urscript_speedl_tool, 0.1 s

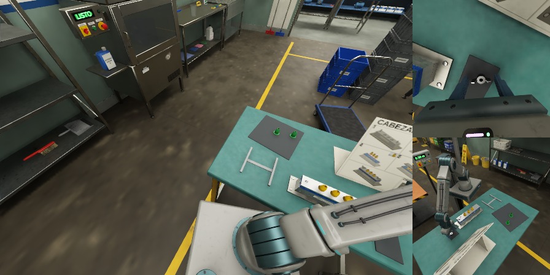R 734 663 114, 0 100 0, 100 0 0, 60. Base. Camera 688, 0 78 63, 100 0 0

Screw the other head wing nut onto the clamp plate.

speedl(in_tool([0.000, 0.000, 0.000, 0.00, 0.00, 0.00]), a=5)
rq_move(117)
set_base([0.000, 0.000, 0.00])
